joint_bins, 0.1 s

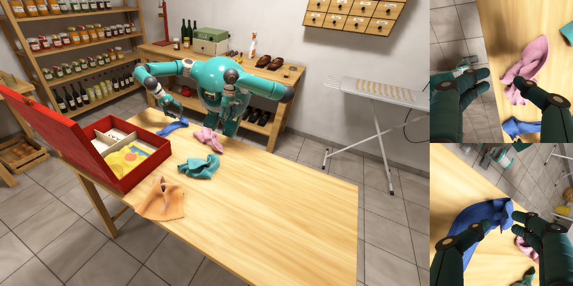R joints 113 60 -67 96 125 -83 -67, 465 -45 71, -34 43 -84, -52 65 55, 29, tips 0 -24 146, 12 23 146, -12 23 146. L joints 113 88 -53 115 -69 106 48, 443 273 139, -1 -1 -100, 99 -17 -1, 35, tips 0 27 145, 12 -25 147, -12 -26 147. Torso joints 332. Base. Camera 1271 660 714, -68 -37 -63, -51 86 5

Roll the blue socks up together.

134 127 124 131 124 129 133 60 128 128 128 128 128 128 128 128 128 129 128 128 128 128 129 128 70 128 128 128 128 128 128 128 128 128 127 128 128 128
